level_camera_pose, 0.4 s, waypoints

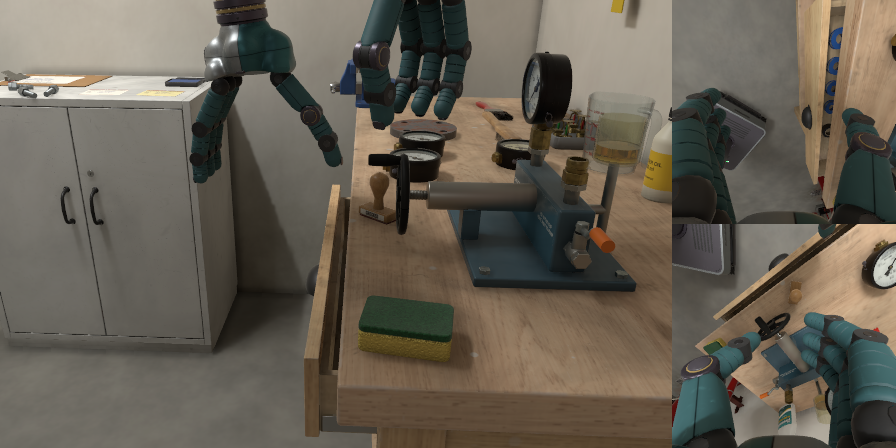R 97 157 812, 0 100 -1, 59 1 81, 73, tips 0 -56 232, 37 46 235, 0 45 235, -37 45 235. L -120 297 1004, 14 99 -1, 98 -13 -15, 202, tips 0 120 232, 37 -117 234, 0 -117 234, -37 -117 234. Camera 515, 0 39 92, 100 -1 0
R524539453500600499559501581073t500500500i500500500m500500500r500500500 L470574501514599499598487485202t500500500i500500500m500500500r500500500

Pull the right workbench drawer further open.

R520553466501600500578499562060t500508500 L471581501516599499599484494202
